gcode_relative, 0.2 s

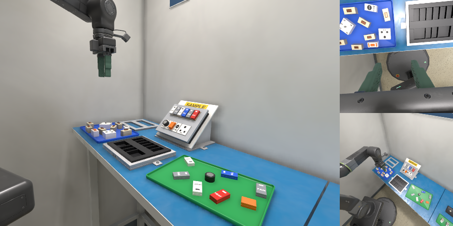R 453 -88 272, -1 0 -100, -43 -91 0, 53. Camera -59 -587 248, 90 40 -17, 41 -91 4

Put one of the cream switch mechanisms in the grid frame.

G91 G1 X2.8 Y3.4 Z0.1
